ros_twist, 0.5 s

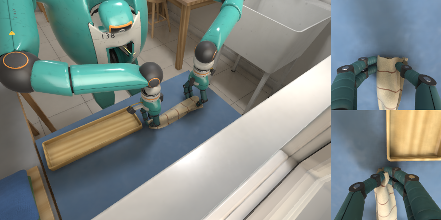R 424 -38 24, -1 0 -100, -100 1 1, 0, tips 0 -8 146, 12 4 147, -12 4 148. L 417 182 17, 0 0 -100, 100 1 0, 38, tips 0 29 146, 12 -27 146, -12 -27 146. Base. Camera 775 -249 615, -49 38 -78, 57 82 5

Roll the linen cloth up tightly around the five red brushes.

right_twist: {linear: {x: 0.000, y: 0.000, z: 0.000}, angular: {x: 0.00, y: 0.00, z: 0.00}}
right_gripper: {position: 0.000}
right_thumb: {thumb_x: 0.000, thumb_y: 0.000, thumb_z: 0.000}
right_index: {index_x: 0.000, index_y: 0.000, index_z: 0.000}
right_middle: {middle_x: 0.000, middle_y: 0.000, middle_z: 0.000}
left_twist: {linear: {x: 0.000, y: 0.000, z: 0.000}, angular: {x: 0.00, y: 0.00, z: 0.00}}
left_gripper: {position: 0.023}
left_thumb: {thumb_x: 0.000, thumb_y: -0.012, thumb_z: 0.000}
left_index: {index_x: 0.000, index_y: 0.014, index_z: 0.000}
left_middle: {middle_x: 0.000, middle_y: 0.013, middle_z: 0.000}
cmd_vel: {linear: {x: 0.000, y: 0.000}, angular: {z: 0.000}}
